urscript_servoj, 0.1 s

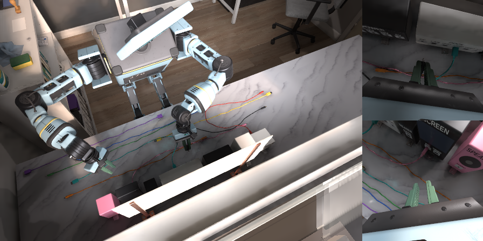R joints 145 66 -113 100 104 -61 -16, 575 -345 98, 29 30 -91, 72 -69 0, 20. L joints 134 17 -104 91 74 -71 75, 616 34 68, 42 -3 -91, -6 -100 0, 10. Torso joints 288. Base. Camera 982 -167 1069, -45 21 -87, 42 91 0
servoj([2.5392, 1.1480, -1.9707, 1.7393, 1.8210, -1.0690, -0.2816]) # right
rq_move(209) # right
servoj([2.3393, 0.2897, -1.8085, 1.5841, 1.2998, -1.2405, 1.3104]) # left
rq_move(233) # left
set_torso([0.288])
set_base([0.000, 0.000, 0.0000])

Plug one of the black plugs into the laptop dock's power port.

servoj([2.5405, 1.1487, -1.9702, 1.7403, 1.8207, -1.0695, -0.2811]) # right
servoj([2.3207, 0.2766, -1.8136, 1.5208, 1.2940, -1.2469, 1.3122]) # left
rq_move(254) # left
set_base([0.000, 0.000, 0.0001])
